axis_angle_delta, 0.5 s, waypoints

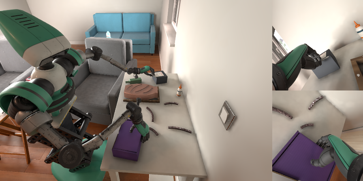R 525 -120 81, -42 6 -91, 90 -12 -42, 61, tips 15 9 125, 21 85 126, 4 85 126, -12 84 122, -27 87 110. L 630 544 87, 68 22 -70, -66 -22 -72, 2, tips 15 -38 125, 21 -55 126, 4 -55 127, -13 -53 122, -27 -54 110. Base. Camera 567 -642 803, -7 79 -61, 100 7 -2

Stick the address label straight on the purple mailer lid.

right position: 0.6 -0.1 1.2; rotation: -0.02 0.96 0.26 0.1; gripper: 5.9; thumb: 0.0 0.0 0.0; index: 0.0 -0.2 -0.1; middle: 0.0 -0.1 -0.1; ring: 0.0 0.0 0.0; little: 0.0 0.0 0.0
left position: 0.2 0.1 0.8; rotation: -0.13 0.28 -0.95 0.5; gripper: 0.0; thumb: 0.2 -2.3 -1.0; index: -0.1 1.1 -0.5; middle: 0.1 0.7 -0.4; ring: 0.1 0.5 -0.2; little: 0.0 0.2 0.0
base: 0.0 0.0 0.0
